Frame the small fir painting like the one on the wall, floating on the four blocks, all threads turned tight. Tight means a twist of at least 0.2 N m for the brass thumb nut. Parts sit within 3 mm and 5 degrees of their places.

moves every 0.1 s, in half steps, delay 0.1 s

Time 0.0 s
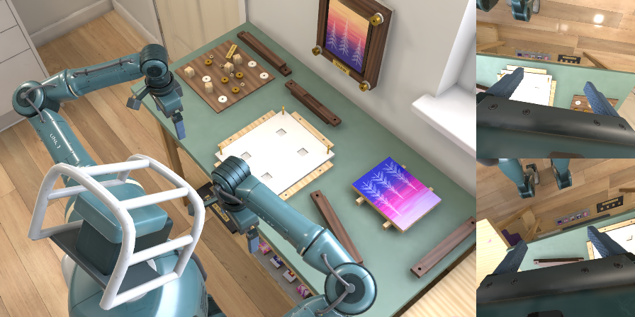C554 R485755387501600500449500586110e535711332 L440753466500600500448500586110e367713453

hold
L501500504
L502504515500498498500e500514506
L504510532501496496500e503532513
L508518551501494494500e509548521
L512528567500492492500e516564527
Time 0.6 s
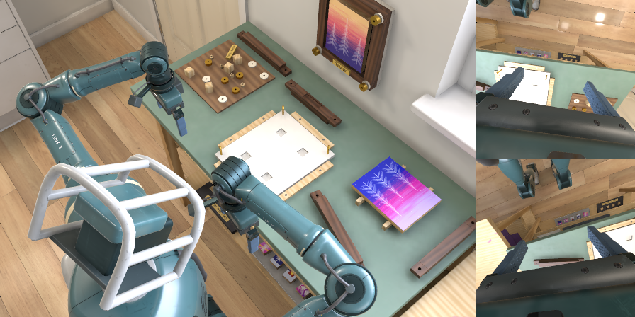C554 R485755387501600500449500586110e535711332 L441755471502600501447501585110e368716454

L516540574500490494500e527576532
L522550576500490498500
L528556569500492500500e549582533
L533558558499494504500e553566526
L534554546500494506500
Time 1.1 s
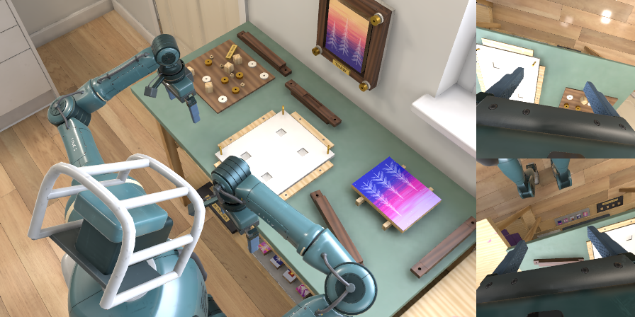C554 R485755387501600500449500586110e535711332 L447768490505600500440503580110e377737463

L532546535500496506500
L525534523500498506500
L517520513501500504500
hold
hold
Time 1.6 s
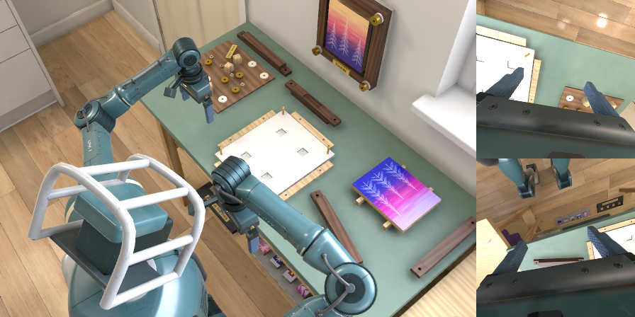C554 R485755387501600500449500586110e535711332 L454777496500600500438500579110e390749467

L500500500
hold
L500502498500500500460
R512506486 L500514498500500500460
R528512472 L500530500500500500460e486486498
R548520450 L500548500500500500460
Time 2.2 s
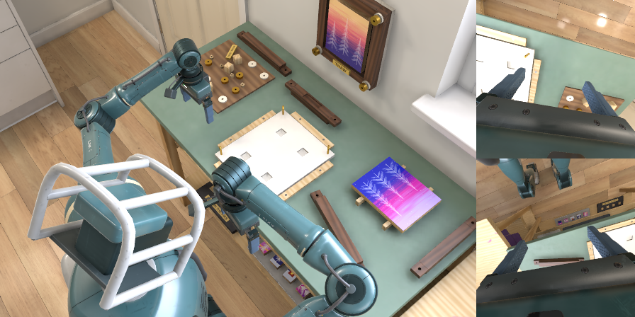C554 R485756386501600500449500586110e536712331 L454778496500600500438500579100e390749467

R565528432 L500562500500500500460
R575532422 L500558500500500500460
R579534417 L500542500500500500465
R579534415e525534376 L500522500
R579534417e513534375 L500508500
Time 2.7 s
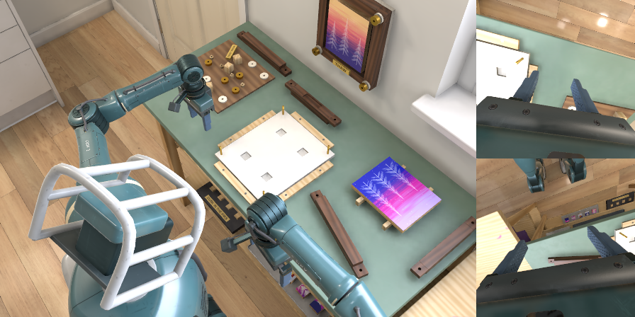C554 R505764365500600500449500586110e547722299 L454793496500600500439500579051e386748465

R581534417e499532374
R581534417
R581534417
R581534417
R578534419
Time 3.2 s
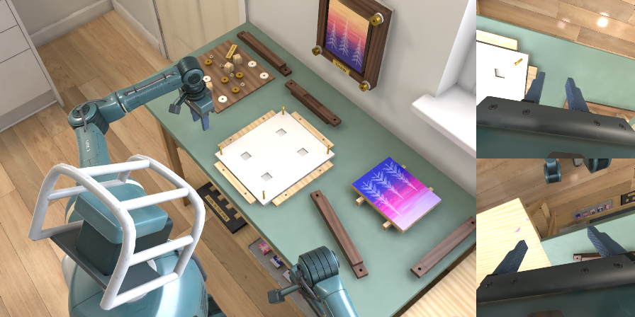C554 R526773344500600500448500586110e545730271 L454793496500600500439500579038e386748465

R580534419
R578532421500500500500
R575530424
R558524441
R539516460
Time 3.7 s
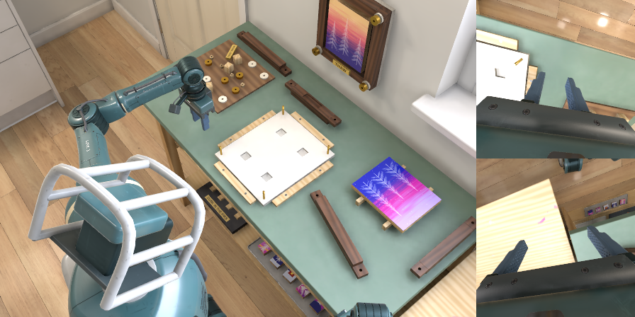C554 R549783319499600500449499586110e531736245 L454793496500600500439500579038e386748465

R520508478
R508502494
R502500500
hold
hold
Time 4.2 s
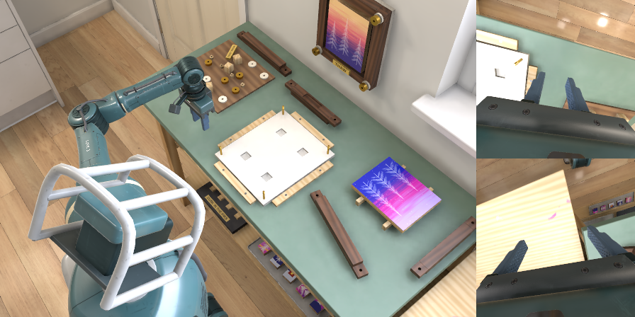C554 R552785315500600500448500586110e529737244 L454793496500600500439500579038e386748465

B501502500
B504506501
B507511503
B510516504
B513520505
B516524505
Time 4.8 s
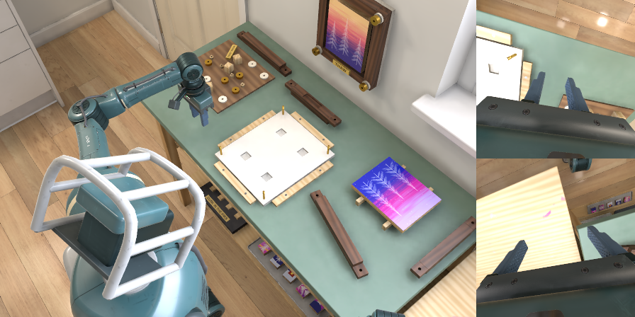C554 R553784321500600500448500585110e530737250 L453793501500600500438500579038e385748470

B518528506
B519531507
B521533508
B522535508
B522536508
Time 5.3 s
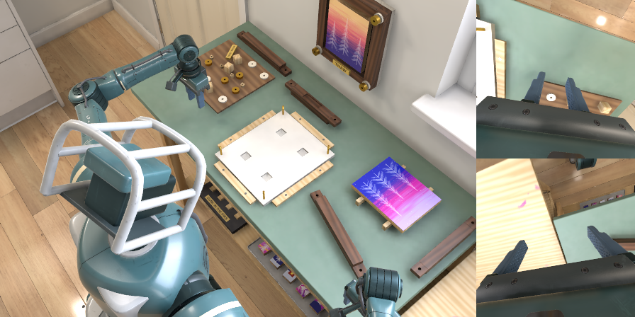C554 R553784346500600500445500584110e533737276 L449793523500600500436500577038e381748492

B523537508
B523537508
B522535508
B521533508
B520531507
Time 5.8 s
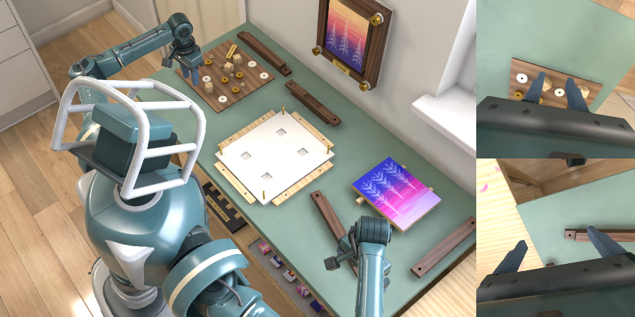C554 R553784371500600500443500582110e534737298 L444793545500600500434500575038e377748510

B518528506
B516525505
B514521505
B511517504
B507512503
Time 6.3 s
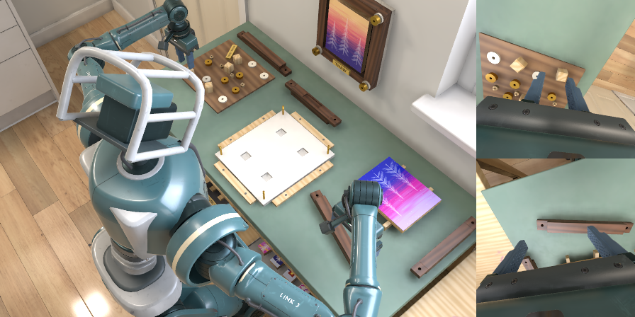C554 R553784393500600500441500581110e536737321 L439793564500600500432500573038e373748528

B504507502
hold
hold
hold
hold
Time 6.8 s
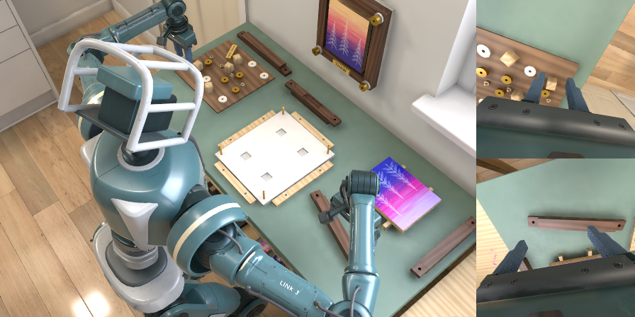C554 R552784396500600500441500581110e536737323 L438793567500600500432500573038e372748530

hold
L515504514
L529508526
L531510531
L528508528
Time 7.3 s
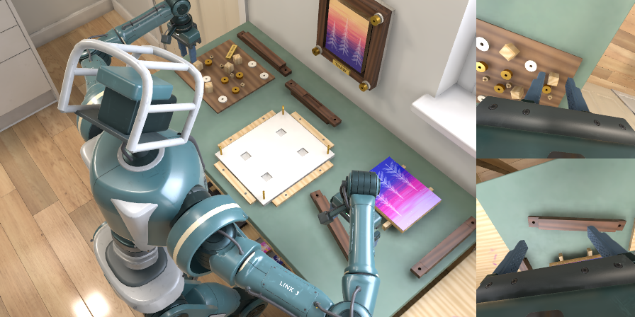C554 R552784396500600500441500581110e536737323 L442794571500600500432500573038e377751531

L516504517
hold
L500500500
hold
L502504500
L503518503
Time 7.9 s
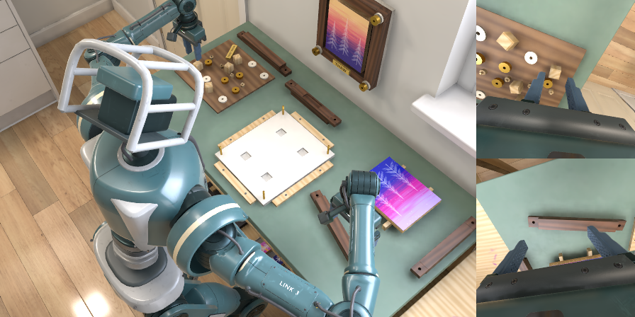C554 R552784396500600500441500581110e536737323 L445795574500600500432500573038e383754533

L507536506
L506544508500502500500
L506542508
L503536503
L502530500
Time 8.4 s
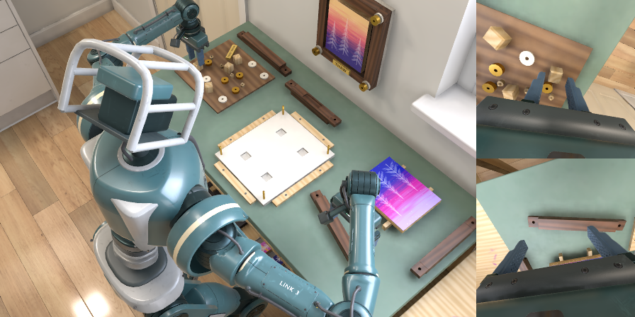C554 R552784396500600500441500581110e536737323 L446804575500600500432500574038e384757533

L500518500
hold
hold
hold
L500500502500500500476
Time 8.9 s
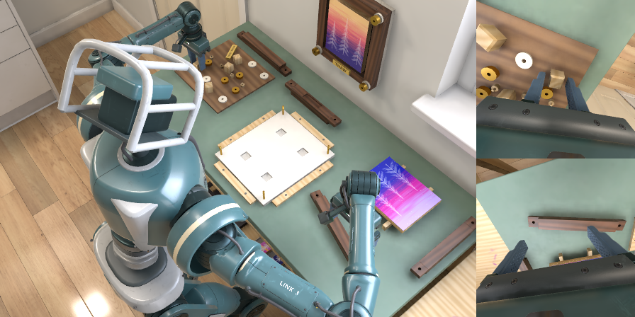C554 R552784396500600500441500581110e536737323 L447808575500600500432500574038e384758532

hold
L500500500
hold
hold
hold
L500486498
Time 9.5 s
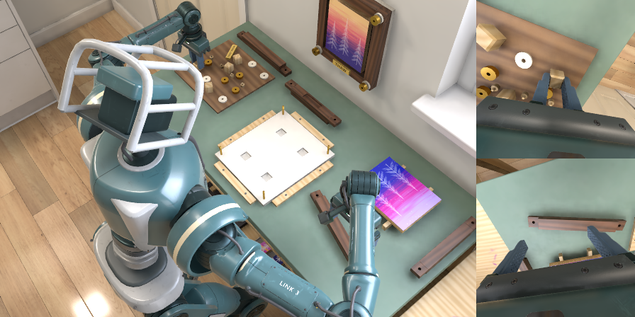C554 R552784396500600500441500581110e536737323 L446808575500600500432500574023e385758532

L500462498
L509444488
L526436470500502500500
L547446446
L567470422500504500500
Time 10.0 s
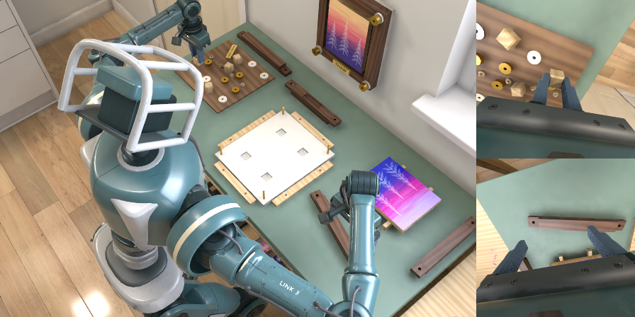C554 R552784396500600500441500581110e536737323 L449797572500600500433500574023e386756533

L583490408498504500500e543502509
L587500402498504501500e549492510
L587500402e557490510
L586502404498504500500e566498507
L587502402e571496504
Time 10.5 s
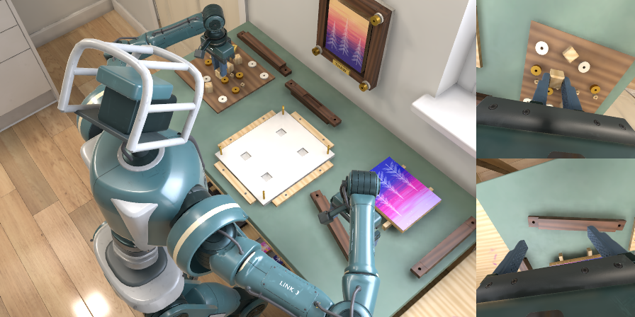C554 R552784396500600500441500581110e536737323 L471793547499600500435499576023e398756535

L584500404498504500500e578486501
L587500402500504500500e588492494
L586500404500504500500e592488488
L586502404498504500500e596486481
L586500404498504500500
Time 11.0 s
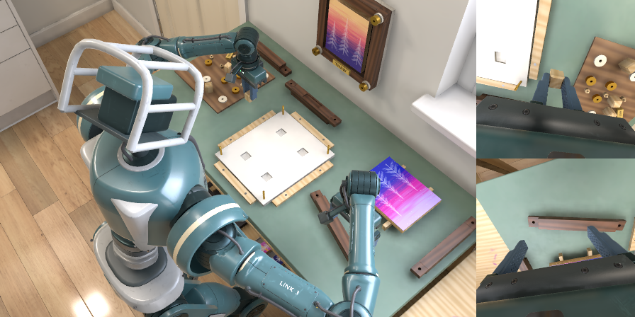C554 R552784396500600500441500581110e536737323 L494793520499600500438499579023e422754534

L578510412
L563530429500504498500
L543546453
L519550480
L505538495
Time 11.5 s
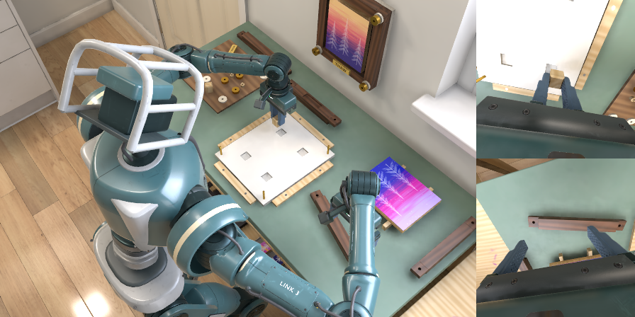C554 R552784396500600500441500581110e536737323 L513800498500600500441500581023e443757525

L500518500
hold
hold
L503510503
L509520504
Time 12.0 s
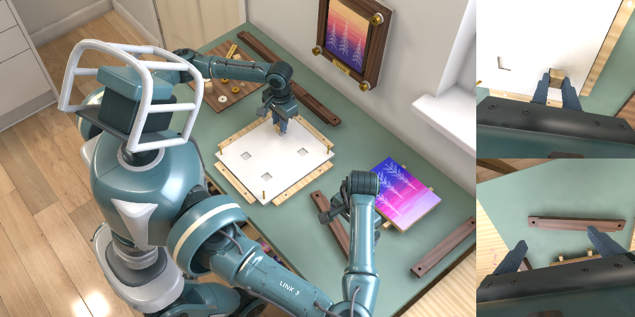C554 R552784396500600500441500581110e536737323 L514804498500600500441500581023e443759524

L508522502
L502518500
L500512500
hold
hold
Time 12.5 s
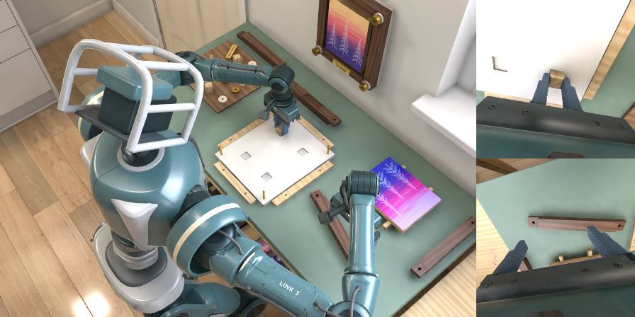C554 R552784396500600500441500581110e536737323 L515808498500600500441500581023e443760523

L500504500500500500515
hold
hold
hold
L500486500
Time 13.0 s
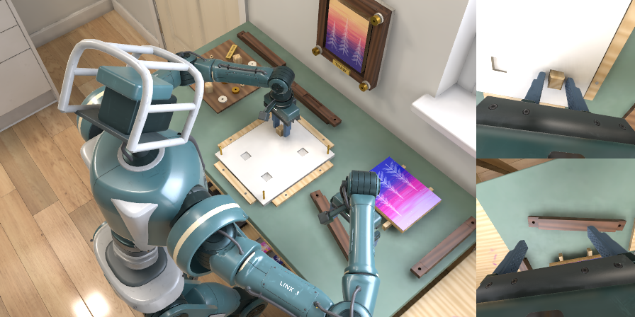C554 R552784396500600500441500581110e536737323 L515808498500600500441500581038e443761523

L500464502
L489446512500494500500
L468442527500484500500
L443458547500472500500e444478535
L419480566500460502500
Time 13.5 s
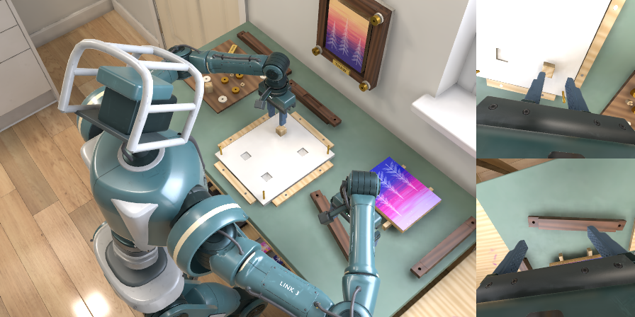C554 R552784396500600500441500581110e536737323 L510797502501600500434500575038e441757526

L404496579500452502500
L401502580500452502500
L403500581500452500500
L403498583502450500500
L403500581501450502500
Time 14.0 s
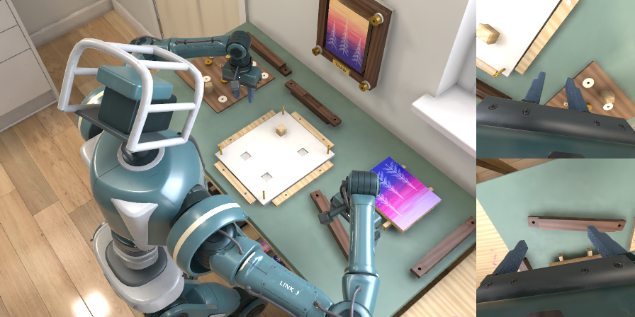C554 R552784396500600500441500581110e536736323 L484796525501600500408501539038e413755535

L403500581500450502500
L406502577500454500500
L413506573500458500500
L434518556500468500500
L465534530500482500500
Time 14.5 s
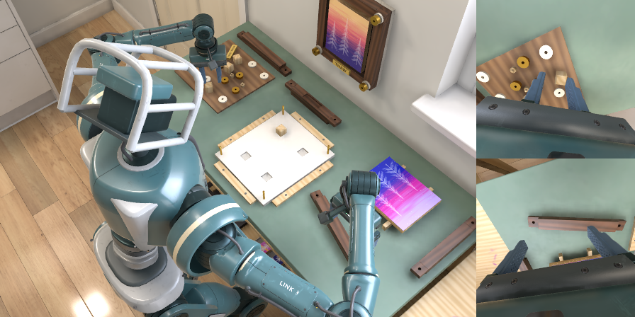C554 R552784396500600500441500581110e536736323 L459797546500600500400500496038e386749535

L489534510
L498516501501498502500
hold
hold
hold
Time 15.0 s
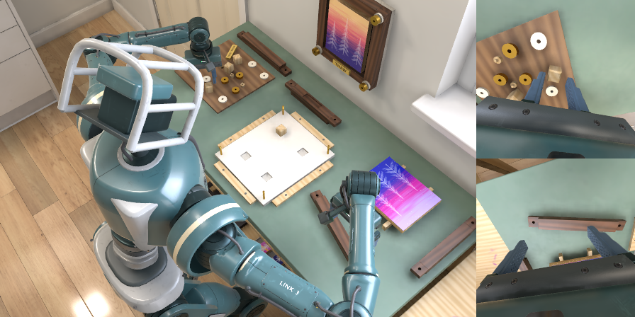C554 R552784396500600500441500581110e536736323 L456802548500600500400500490038e382749534

L504512501
L506522501
L504524501e502502500
L502522500e500500500
L500514500e498500500
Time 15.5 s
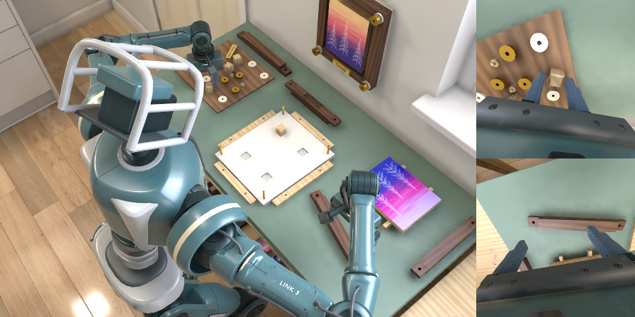C554 R552785396500600500441500581110e536737323 L457807548500600500400500491038e383750534

hold
hold
hold
L500498500500500500476
hold
L500500500
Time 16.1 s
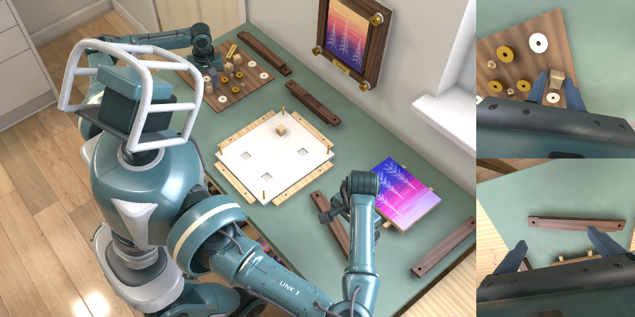C554 R552784396500600500441500581110e536737323 L457808548500600500400500491024e383750534

hold
hold
hold
L500490500
L500468500
L504448491500504500500
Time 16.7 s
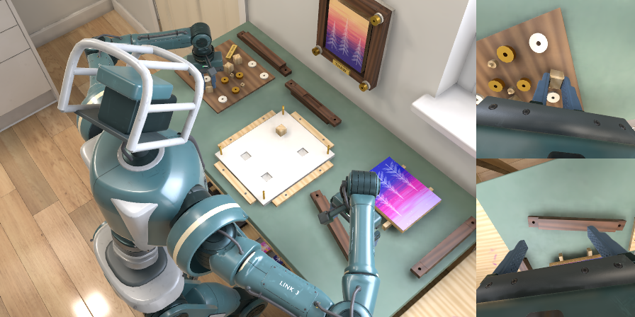C554 R552784396500600500441500581110e536737323 L457807548500600500400500491023e383750534

L509436473500512500500
L522444448500522500500
L535464420500534500500
L543484402498542501500
L545494394498544501500
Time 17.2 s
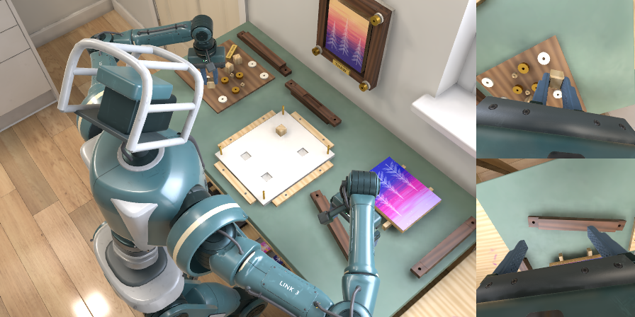C554 R552784396500600500441500581110e536737323 L462793537500600501400500507023e386748535

L546500390500546500500e568516507
L547502388500546500500e577514505
L546500390498546500500e584514501
L546500390498546500500e589502498
L546500390498546500500e599488492
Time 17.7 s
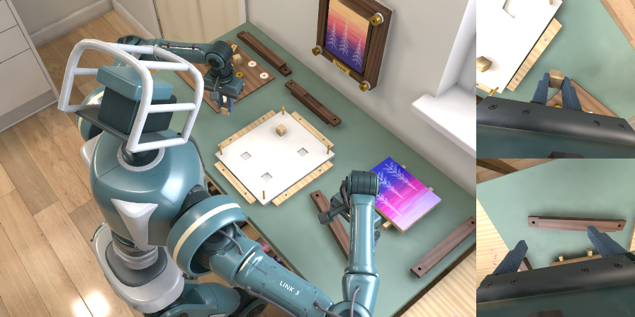C554 R552784396500600500441500581110e536737323 L475792504500600500415500553023e411753536

L548500391500546500500e605486485
L540514407500540500500e590502478
L530534429498530500500e564518477
L519546457498518500500
L509548482
